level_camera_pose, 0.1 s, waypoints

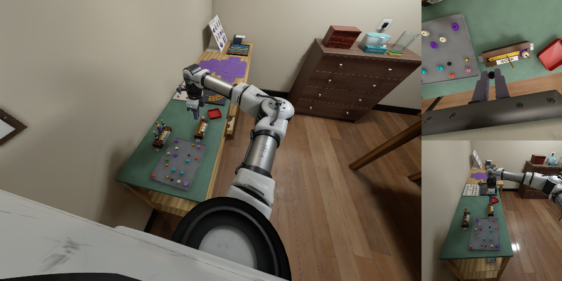R -75 507 565, -1 100 -1, 26 1 97, 13. Base. Camera 666, 0 79 62, 100 0 0
R481627391499600499526501597013 B500500500

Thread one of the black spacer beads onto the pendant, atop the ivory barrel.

R487627411500600500526500597010
